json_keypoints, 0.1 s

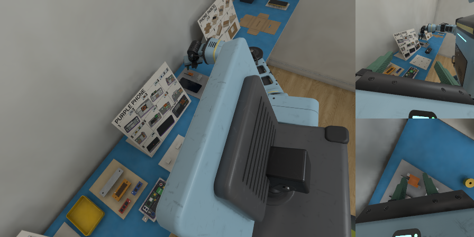R 532 -679 901, 21 -26 -94, -84 -54 -4, 41. L 340 329 1188, 29 -94 -16, -95 -26 -16, 110. Base. Camera 218 132 1760, 26 -43 -87, -92 -37 -10
{"right": {"points": [507.3, -648.0, 1013.7, 558.4, -662.8, 901.9, 506.5, -695.7, 899.4]}, "left": {"points": [305.8, 442.3, 1207.3, 278.5, 311.9, 1178.1, 402.2, 346.2, 1198.2]}, "base": [0.0, 0.0, 0.000]}

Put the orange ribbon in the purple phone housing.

{"right": {"points": [515.1, -651.3, 1014.9, 560.9, -669.3, 901.2, 504.3, -693.3, 898.9]}, "left": {"points": [305.9, 442.4, 1207.2, 278.6, 311.9, 1178.0, 402.4, 346.3, 1198.2]}}
